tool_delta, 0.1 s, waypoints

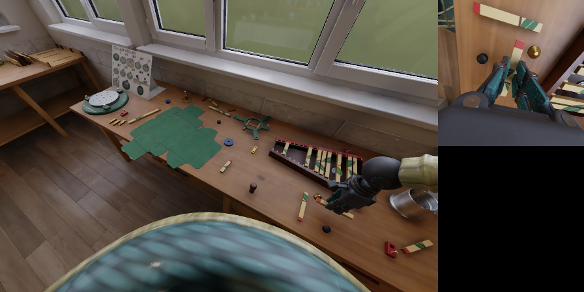R 436 592 215, 0 100 -1, 54 0 84, 16. Base. Head 15 49. Camera 1394, 0 76 65, 100 0 0

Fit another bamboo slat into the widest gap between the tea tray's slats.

R555569472501500555494 B501500500
